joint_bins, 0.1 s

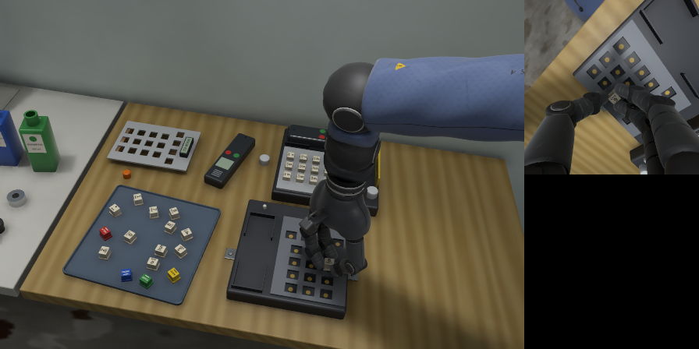R joints 121 38 -126 124 -67 13 120, 616 -214 62, -5 -5 -100, 64 77 -7, 8, tips 0 -16 177, 15 14 178, -15 14 178. Torso joints 577. Base. Camera 63 -184 806, 69 13 -71, 25 -97 6

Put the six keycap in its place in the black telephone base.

128 128 128 128 128 128 128 0 128 128 128 128 128 128 128 128 128 128 128 128 128
